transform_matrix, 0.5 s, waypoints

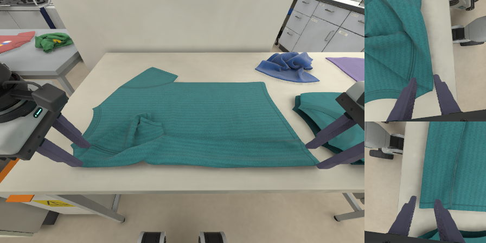R 313 -328 872, 7 1 -100, 100 0 7, 40. L 317 249 871, 9 0 -100, -100 -2 -9, 37. Base. Head 0 49. Camera 148 0 1179, 66 0 -75, 0 -100 0
right matrix: 0.001 0.998 0.066 0.313 1.000 -0.001 0.005 -0.328 0.005 0.066 -0.998 0.872; gripper: 0.040
left matrix: 0.020 -0.996 0.086 0.317 -1.000 -0.020 0.000 0.249 0.002 -0.086 -0.996 0.871; gripper: 0.037
base: 0.000 0.000 0.000
head: 0.001 0.850

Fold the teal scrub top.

right matrix: 0.001 0.998 0.068 0.314 1.000 -0.001 0.006 -0.328 0.006 0.067 -0.998 0.837
left matrix: 0.020 -0.996 0.086 0.317 -1.000 -0.020 0.000 0.254 0.002 -0.086 -0.996 0.837
